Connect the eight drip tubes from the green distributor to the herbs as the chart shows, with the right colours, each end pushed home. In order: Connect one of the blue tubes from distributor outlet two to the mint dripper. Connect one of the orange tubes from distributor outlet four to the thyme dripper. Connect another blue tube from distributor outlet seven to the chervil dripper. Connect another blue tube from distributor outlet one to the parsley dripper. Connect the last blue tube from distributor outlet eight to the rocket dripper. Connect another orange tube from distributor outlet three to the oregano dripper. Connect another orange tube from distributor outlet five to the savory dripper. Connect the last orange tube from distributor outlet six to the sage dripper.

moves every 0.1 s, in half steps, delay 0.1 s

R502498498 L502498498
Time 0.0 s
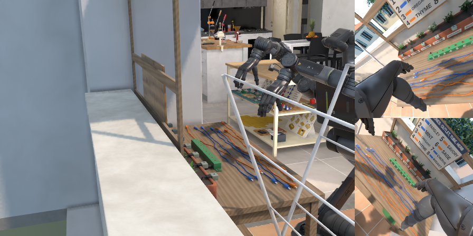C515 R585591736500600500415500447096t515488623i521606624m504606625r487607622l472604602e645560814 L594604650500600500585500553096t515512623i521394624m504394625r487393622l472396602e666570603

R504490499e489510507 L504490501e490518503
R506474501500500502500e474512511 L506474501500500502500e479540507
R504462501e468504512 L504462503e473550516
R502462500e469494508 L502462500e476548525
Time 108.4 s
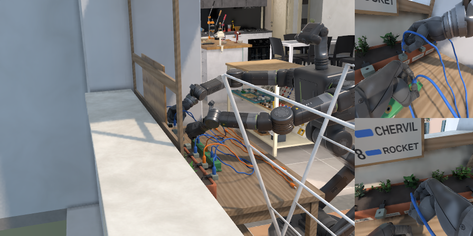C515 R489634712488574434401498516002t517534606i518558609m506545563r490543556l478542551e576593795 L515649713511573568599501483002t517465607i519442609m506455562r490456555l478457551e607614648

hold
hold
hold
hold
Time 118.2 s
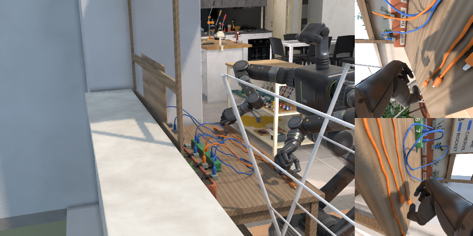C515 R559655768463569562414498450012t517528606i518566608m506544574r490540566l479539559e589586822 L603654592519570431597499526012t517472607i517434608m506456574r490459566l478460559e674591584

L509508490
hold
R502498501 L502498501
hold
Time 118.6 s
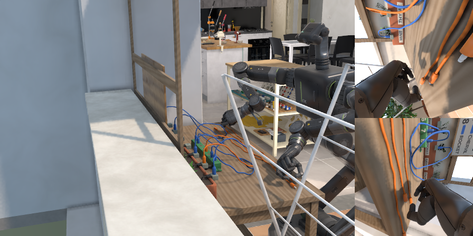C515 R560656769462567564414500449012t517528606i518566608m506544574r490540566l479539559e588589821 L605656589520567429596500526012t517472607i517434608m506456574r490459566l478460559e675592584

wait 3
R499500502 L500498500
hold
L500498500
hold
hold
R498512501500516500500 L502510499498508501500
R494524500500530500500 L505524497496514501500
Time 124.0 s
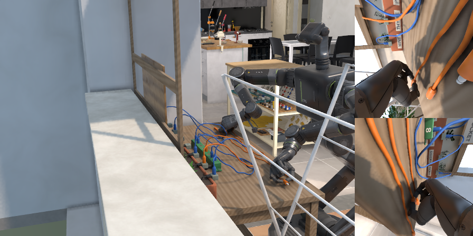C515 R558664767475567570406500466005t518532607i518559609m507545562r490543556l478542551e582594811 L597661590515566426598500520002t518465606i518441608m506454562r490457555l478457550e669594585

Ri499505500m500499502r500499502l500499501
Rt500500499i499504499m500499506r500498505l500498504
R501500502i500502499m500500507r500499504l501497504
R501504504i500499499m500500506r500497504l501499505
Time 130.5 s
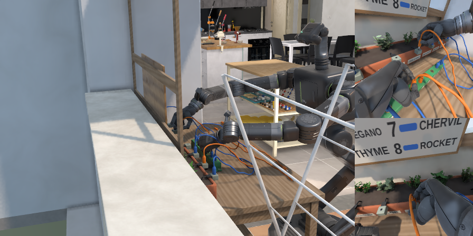C515 R496633684494573432400499509002t518534607i518558609m507545562r490544556l478542550e574603777 L528649664510571570599502483003t518465607i518441608m506454563r490456556l478458551e624613613

R501508502 L502506501t501489494
R503508503 L504508501
R504508501 L502508501
R502508501 L502508501
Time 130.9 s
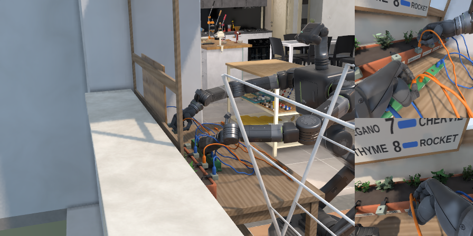C515 R496635684494573432400499509002t518534607i518558609m507545562r490544556l478542550e574604777 L529651664510571570599502483003t518465607i518441608m506454563r490456556l478458551e624614614

R502512501t501512494i502488493 L502512499t501486492i502512493
R502516501t502514492i503486491 L502516499501500498500t501484491i503514492
Rt502516490i504484490 Lt502482489i504516490
Rt502519489i504482489 L502510501t502480488i504518489
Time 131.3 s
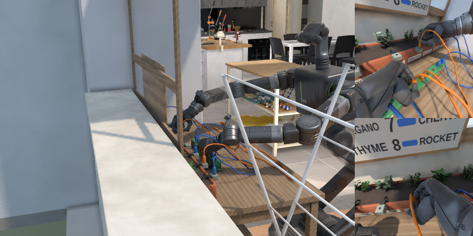C515 R496637684493573432400499509002t519534606i518558608m507545562r490544556l478542550e574605776 L528652664510571570599502484003t519465607i518441608m506454563r490456556l478458551e624615615

R502508501t501521487i504481487 Lt502478486i505520487
Rt502523485i505479485 Lt502477485i505520486
hold
R502510501 L504510501
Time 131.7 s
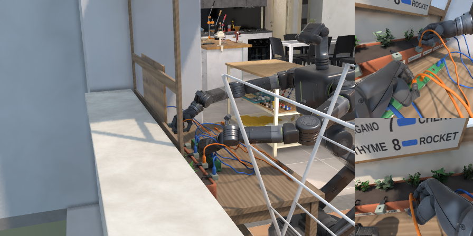C515 R496637684493573432400499509002t519535606i518558608m507545562r490544556l478542550e574606776 L528652664510571570599502484002t519465607i518441607m506454563r490456556l478458551e624615615

R502516501 L504516501
R502522501 L504520501
R501526502 L504524501
R501530502 L502528501
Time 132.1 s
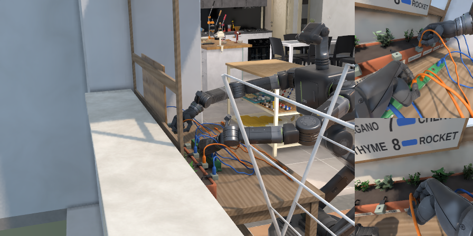C515 R496637684493573432400499509002t520534606i518558608m507545562r490544556l478542550e574606776 L528653664510570570599502484003t520466607i518442607m506454563r490456556l478458551e624616615

R501532502 L502530499
R502528501 L502528499
L504524499
hold
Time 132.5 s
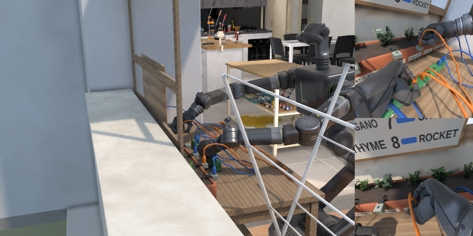C515 R496639684493572431400498508002t521535606i518558608m507545562r490544556l478542550e574607776 L528655664510570570599503484002t521466607i518442607m506454563r490456556l478458551e624617616

hold
R502516501t499512494i502488494 L502514501t500479487i504518489m500501501r500501500l500500501
R502508501t499500500i500499500 L502506501t498489494i502509495m500501505r500502504l501501503
R502502501t500499500i500501500 L502502501t497501499i500497500m500501507r500502507l501502507
R502496501t500498500i500502500 L502498501t496506501i499493501m500502508r500502508l500501505
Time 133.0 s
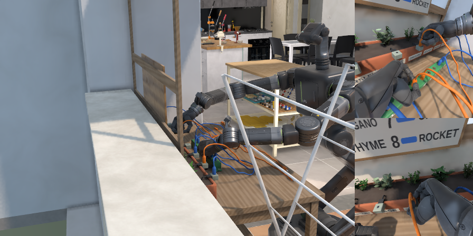C515 R496639684494573432400499509002t521534606i518558608m507545562r490544556l478542550e574607776 L528655664510571570599502484002t521466606i519442606m506456566r490458559l478459553e624616616

R501484502t500498500i500503500e499486504 L501490496t495507502i498491502m500501507l500501502
R502476507502498501500t500497500i499503500 L502480494t497506500i499494501r500501503l500500502
R503472511508496502500t499494500i499505500m500499504r500498504l501498503 L502472492494498500500t498503499i500499500
R506468516515494504500t497496500m500499506r500499503l500499503 L502464494484496500500r500500501e497458487
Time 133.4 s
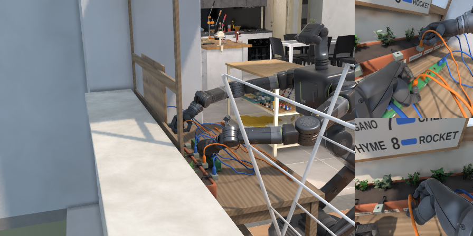C515 R496637685494574433400499508008t521531606i518562608m507545563r490543556l478542550e574605777 L528653663511571570599501484013t517473607i517433608m506457574r490460565l478461558e624616615

R510458525525492507500t497499500m500500507r500498506l500499504 L500448492471496498500l501500501e494434486
R514448539533490507500i500501500m499500506r500499504 L502432484465494499500e494420484
R527454561537490508500m499500505r500500504l501498504 L511414476461492498500t501498500
R540466581539490509500r500500502 L523410467459492497500
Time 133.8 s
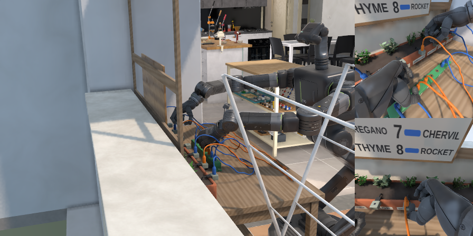C515 R498629692494585448400494502011t518528606i517565608m506544571r490541562l478540555e573598780 L528642660509583555599498488013t516474606i518434608m506457574r490460566l479460559e624604611

R551486593539488509500m500500502r500500502l501499503 L547422457459492497500
R555502594537488508500r500500502 L572450447459492497500
R558514592537488508500r500500502l500500502e519482574 L588480443461492498500
R558518590540488507500r500499501e522480570 L594500443461492498500e564460455
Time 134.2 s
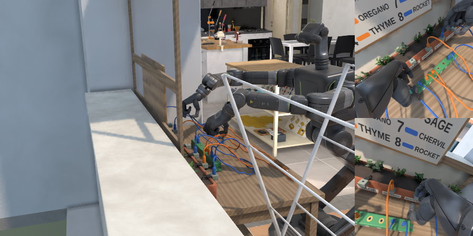C515 R508627711491595471401488492011t518528606i518566608m506544574r490541565l479539559e576592794 L539629649507595529600494495012t517472606i518434608m506457574r490460566l479460559e630588604

R558518590540488507500r500499501 L596512445462492496500
R558518590538488506500 L595512447460492495500
R558518592537488508500 L597516448460492495500
R556518592539488509500 L597516448460494495500
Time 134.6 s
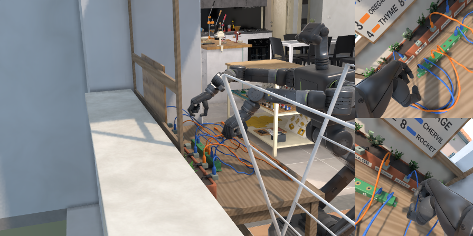C515 R519631730487599497403486480011t518528606i518566608m506544574r490540566l478539560e581589809 L558632637508600503600492504012t517472606i518434608m506457574r490460566l479460559e644581595

R556518590540490507500 L595516447462494496500
R558518590540490507500e538492558 L595516447460492495500
R556522590537488508500e541494555 L595518447460492495500
R554526589537488508500 L595522449460492495500
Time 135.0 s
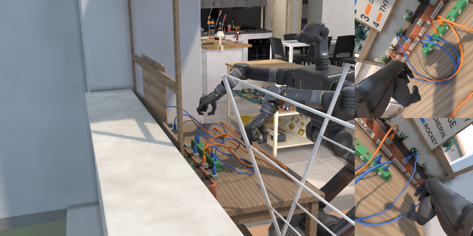C515 R530634750480595522406487469011t518528606i518566608m506544574r490540566l478539560e588588821 L577635625510597476599493512012t517472606i518434608m506457574r490460566l479460559e656580589

R553538587538490506500 L593532449460492495500
R551548580538490506500 L586544451460492495500e534516491
R547560573539488509500 L577560453460492495500e523520492
R542566567539488509500 L567570458460492495500
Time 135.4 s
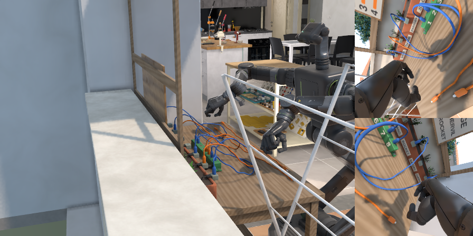C515 R541642768472585544409491459011t518528606i518566608m506544574r490540566l478539560e597589831 L595642613514586451598495519012t517472606i518434608m506457574r490460566l479460559e666583586

R535564555537490508500 L555568467460492495500
R526554540535490508500 L540556476461492498500
R518540526526492505500 L527540485473494499500
R510526517516496502500 L517528490484496498500
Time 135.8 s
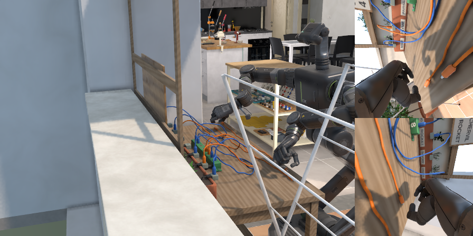C515 R547654779463570561413498450011t518528606i518566608m506544574r490540566l478539560e601595835 L605654606518570431597500525012t517472606i518434608m506457574r490460566l479460559e664589586

R506512510 L510514494
R503504503502500501500
L502498501500500500500
R502498501
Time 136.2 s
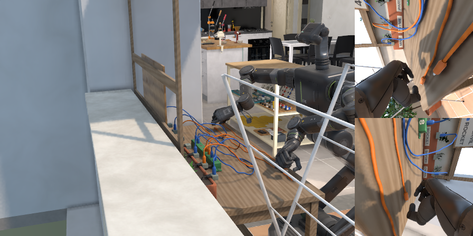C515 R547657781462567564414499449011t518528606i518566608m506544574r490540566l478539560e601596835 L607657605520566428596500526012t517472606i518434608m506457574r490460566l479460559e662591586

hold
R496504499500508500500e483494485 L502506501
R486516496502524501500e460504464 L502518501
R483524493502528501500e453512452 L502528501500498500500
R491528495501522498500 L499528502
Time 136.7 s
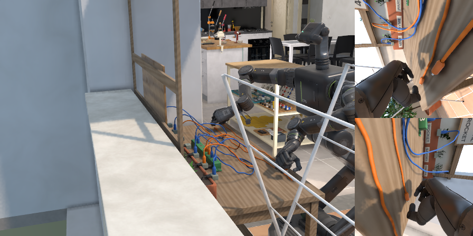C515 R546658781466567567410499456011t518528606i518566608m506544574r490540566l478539560e598596832 L607658605520566428596500526012t517472606i518434608m506457574r490460566l479460559e661592587

R504518501500512500500 L499522502
R517510507 L502516501
R527504507 L504510501
R527500507 L502508501
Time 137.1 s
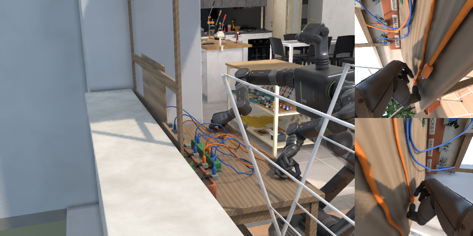C515 R547663781474566570406500465011t518528606i518566608m506544574r490540566l478539560e594599827 L607663605521566428596500527012t517472606i518434608m506457574r490460566l479460559e659594587

R521502506
R512508503 L500502500
R506510502
R502506501
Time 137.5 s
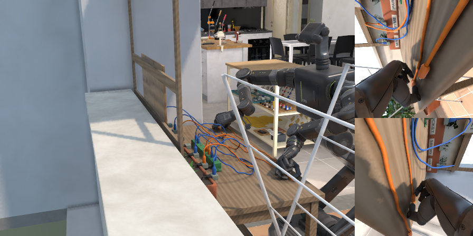C515 R551663782474566570406500465011t518528606i518566608m506544574r490540566l478539560e595599829 L607664605520566428596500527011t517472606i518435607m506457574r490460566l479460559e659595587

R500502500 Lt501499500
Rt500502500i500497500 Lt501498500i500502500
Rt500505500i500495500 Lt501496500i500504500
Lt501496500
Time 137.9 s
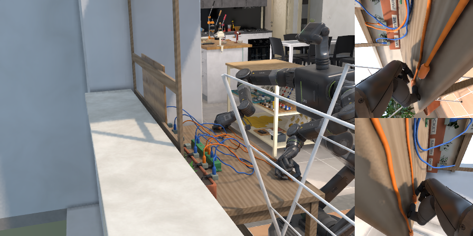C515 R551664782474566570406499465010t517529606i517565608m506544574r490540566l478539560e595600829 L607664605520567428596500527010t517471606i518435607m506457574r490460566l479460559e659595587

Ri501495500 Lt501496500i501505500
Ri501495500
Ri501495500 Li501505500
Rt501502501i501495500 Lt500498500i500505500
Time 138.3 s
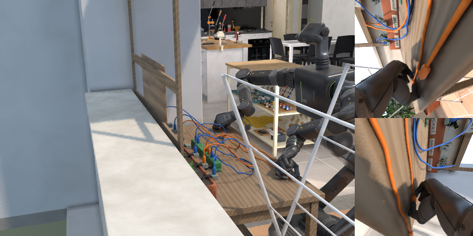C515 R551664782474566570406499465004t517534606i518561608m506544574r490540566l478539560e595600829 L607664605520567428596500527004t517467606i518439607m506457574r490460566l479460559e659595587

Ri501494499 Lt500498500
Rt501503498i501496498r500500499 Lt501498499i501503499
Rt502511493i502488493m500500498r500500497l501501498 Lt502490494i502511494m500500497r500500497l500500498
Rt503519487i504482487m500500497 Lt503482489i504518488
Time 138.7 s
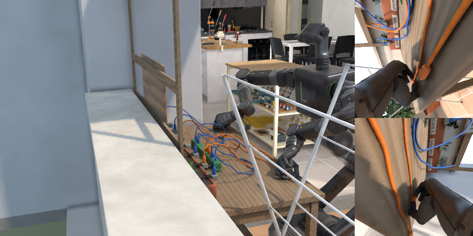C515 R551664782474566570406499465002t517534606i519559608m506544574r490540566l478539560e595600829 L607664605520567428596500527002t517466606i518441608m506457574r490460566l479460559e659595587

Rt503521487i504481487m500500497r500500497l501500497 Lt503480488i505519487m500500497r500500497l501500497
Rt503522486i504480487m500500497r500500497l500500498 L504502501t503479487i505521486m500500497r500500497
R502496499m500500497r500500497l500500498 L503496503m500500497r500500497l501499498
R504490495i504479486m500500497r500500497l500500498 L502490507m500500497r500500497l500500498
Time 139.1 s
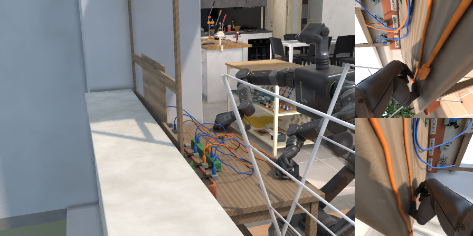C515 R551664782474566570406499465001t517535606i519559608m506544570r490540562l479540556e595600829 L607664605520567428596500527001t517465606i518441608m507457570r490460562l479460556e659595587

R505482491m500500497r500500497l501501498 L500482508m500500497r500500497l500500498
R505476489t503518488i503483489m500500497l500501498 L497476510t502482489i504518488m500500497l500500498e491484502
Rt502514491i502487492m500500497r500501497l500501498 L500482508t501487492i503514491m500500497r500499497l500499498e491488504
R502492499t502510494i501490495m500500497l500500498 L501492504t501490495i502511494m500500497l500499498
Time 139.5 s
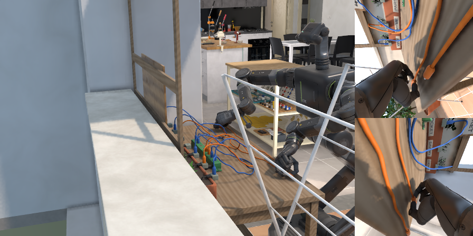C515 R551661780474566570406500465001t517535607i519559608m506544566r490540558l479541553e595599828 L607661607520567428596500527001t518466606i518442608m507457566r490460559l479460553e658593588

Rl500501498 Lr500499498l500499498
R502498501m500501498r499501499 Lm500499498r500499499
hold
R502492501 L501492502
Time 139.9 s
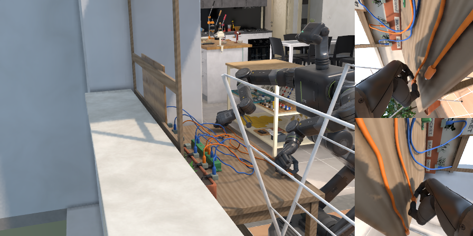C515 R551660780474566570406500465002t517534607i518558608m506544563r490541556l478542551e595599828 L607661607520567428596500527002t518466607i518442608m507456563r490459556l478459551e657593588

R502482501r500502499 L500480508m500499500r499498499
R502466501 L496462514502502501500
R502450501 L495448519508502500500
R498436499e506470510 L496432524516504502500
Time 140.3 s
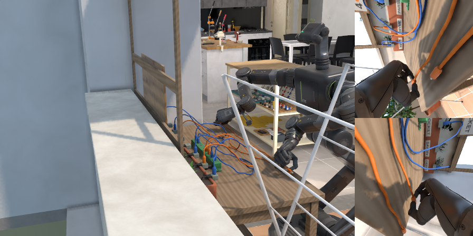C515 R551656780474566570406500465002t517534607i518558608m506545562r490543556l478542551e595598829 L606656609520567429596500526002t518466607i518442608m507455562r490457556l478459551e657592588

R494424500e506466508 L494420529524506502500
R483418502e507466506 L488414536529506502500
R472424505e508470508 L480418542531506502500
R454432508496502499500 L470426550531506502500
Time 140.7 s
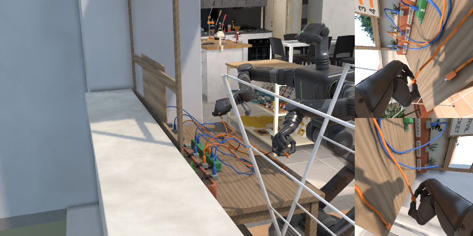C515 R549641780474566570406500465002t518534607i518558608m506545562r490543555l478542551e597592831 L604640616516579441597497522002t518466607i518442608m507455562r490457556l478459551e663585586

R439448510490504499500 L460440557531508502500
R428460512479506501500 L448454562531508502500
R422472512469508500500 L440468567531506502500e454478518
R420478513463510500500t501513492i502488494 L438482568531506502500e451484520
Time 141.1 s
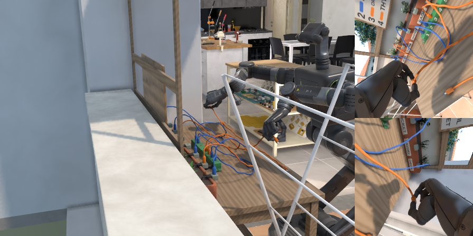C515 R536631782477573564405497469002t518534607i518558608m506545562r490543555l478542551e598587832 L594630628513590458598494516002t518466607i518442608m507455562r490457556l478459551e660579588

R420480513463510500500t502515490i503486492 L436488568531508502500e453490520
R420480513461510500500t502517489i503484491 L436492568531508502500t501488493i503513492
R420482511461510500500t503519487i504483489 L437492566531506502500t501489494i503512493
R422484512463510500500t503521485i504481487 L437494566530506504500t501487492i503514491
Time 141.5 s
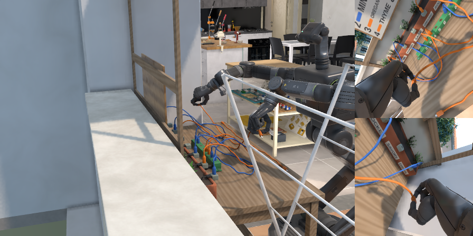C515 R519628784482588543403491477002t517534606i519558608m506545562r490543555l478542551e599587833 L581628643510597477599492510002t518466606i518442608m507455562r490457556l478459551e650577592

R420484511463510500500t503522484i504480486 L435492565532506505500t501485491i502515489
R420484505461512500500e479496480 L435492565532508505500t502483490i501517488e457508528
R421484495461512500500e471494469 L435492565530508504500t503481489i503519486
R425482478462512502500 L433494563530508504500t504478486i504521484
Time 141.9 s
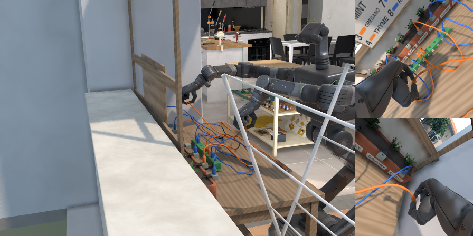C515 R503626785486597520401488488002t518535607i518558608m506545562r490543555l478542551e596587829 L567627658508600498600492503002t516466606i518442608m507455562r490457556l478459551e640578597

R434486459462510502500 L430498560531506502500i505521484
R445488444463510500500 L426500552531506502500
R459492431461512500500 L423504547532506505500
R469494423461512500500t503521486i504481488 L419508540532506505500
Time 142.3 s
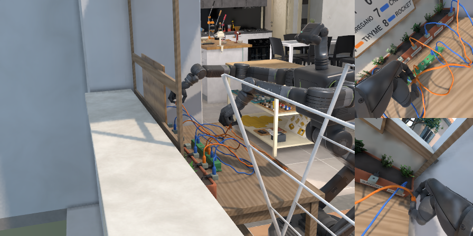C515 R489624775487599494401487500002t518535607i518558608m506545562r490543555l478542551e588587821 L551627671508598519600493497002t516466606i519442608m507455562r490457556l478459551e630582604

R476496421463512500500t502517489i503485491l500501499 L416510533530506504500e460536539
R479496418463510500500t501512492i502489494m500501499r500501499 L415518529530508504500e459540545
R483500419461510500500t501510493i502491495 L417530525530508504500
R484508421463512500500 L428548522530506504500
